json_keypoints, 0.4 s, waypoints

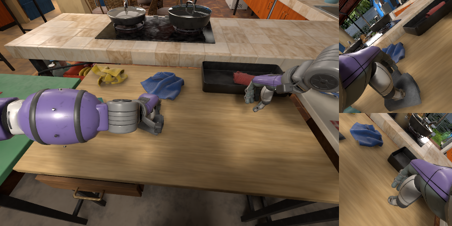R 517 -277 952, 0 0 -100, 98 20 0, 22, tips 15 28 124, 21 65 125, 4 65 125, -13 66 122. L 528 57 881, 24 -6 -97, -94 24 -25, 53, tips 15 -13 124, 21 -81 125, 4 -81 125, -13 -81 121. Base. Head 0 49. Camera 167 0 1305, 66 0 -75, 0 -100 0
{"right": {"points": [517.2, -276.5, 1072.2, 496.2, -281.3, 952.3, 537.6, -272.7, 952.1], "thumb": [15.2, 28.0, 124.4], "index": [21.0, 65.1, 125.0], "middle": [4.1, 65.5, 125.1], "ring": [-12.8, 66.1, 121.6]}, "left": {"points": [499.4, 64.0, 997.1, 493.9, 65.4, 871.9, 562.0, 47.9, 889.7], "thumb": [15.0, -13.0, 124.3], "index": [21.1, -80.7, 125.2], "middle": [4.0, -80.5, 125.2], "ring": [-12.8, -80.9, 121.3]}, "base": [0.0, 0.0, 0.000], "head": [0.001, 0.850]}

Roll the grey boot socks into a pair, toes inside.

{"right": {"points": [517.1, -276.3, 1072.3, 495.9, -281.2, 952.3, 537.7, -272.6, 952.2], "thumb": [15.4, 27.7, 124.3], "index": [21.0, 65.8, 125.0], "middle": [4.1, 66.0, 124.7]}, "left": {"points": [475.8, 85.3, 984.2, 479.7, 83.6, 859.1, 544.0, 64.1, 881.4], "thumb": [15.0, -14.0, 124.3], "index": [21.1, -80.1, 125.0], "middle": [4.0, -80.4, 125.1]}, "base": [0.1, -0.2, 0.000], "head": [0.002, 0.849]}
